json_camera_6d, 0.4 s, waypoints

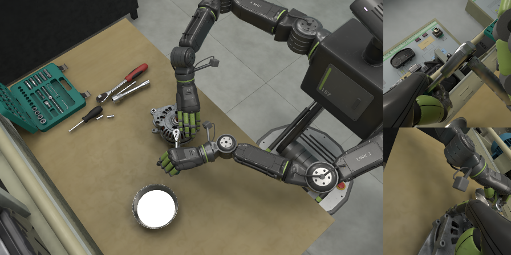R 4 -47 1301, -1 46 89, 18 88 -45, 96, tips 8 -31 112, 24 102 126, 1 134 116, -20 136 103, -38 125 83. L -96 134 1188, -68 57 47, 68 24 69, 0, tips 24 -67 106, 22 -46 62, 6 -40 65, -9 -35 61, -21 -35 60. Camera 1968, -1 -47 -88
{"right": {"position": [0.004, -0.047, 1.301], "rotation": [0.984, -0.153, 0.088, 0.176, 0.876, -0.450], "gripper": 0.096, "thumb": [0.008, -0.031, 0.112], "index": [0.024, 0.102, 0.126], "middle": [0.001, 0.134, 0.116], "ring": [-0.020, 0.136, 0.103], "little": [-0.038, 0.125, 0.083]}, "left": {"position": [-0.096, 0.134, 1.188], "rotation": [-0.278, -0.787, 0.550, 0.683, 0.241, 0.690], "gripper": 0.000, "thumb": [0.024, -0.067, 0.106], "index": [0.022, -0.046, 0.062], "middle": [0.006, -0.040, 0.065], "ring": [-0.009, -0.035, 0.061], "little": [-0.021, -0.035, 0.060]}}

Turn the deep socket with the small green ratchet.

{"right": {"position": [0.005, -0.044, 1.302], "rotation": [0.987, -0.138, 0.079, 0.158, 0.874, -0.459], "gripper": 0.096, "thumb": [0.013, -0.031, 0.113], "index": [0.023, 0.099, 0.126], "middle": [0.001, 0.133, 0.116], "ring": [-0.020, 0.136, 0.103], "little": [-0.039, 0.125, 0.083]}, "left": {"position": [-0.097, 0.135, 1.190], "rotation": [-0.303, -0.769, 0.562, 0.673, 0.245, 0.698], "gripper": 0.000, "thumb": [0.026, -0.084, 0.090], "index": [0.021, -0.042, 0.063], "middle": [0.006, -0.041, 0.062], "ring": [-0.011, -0.040, 0.060], "little": [-0.019, -0.037, 0.054]}}
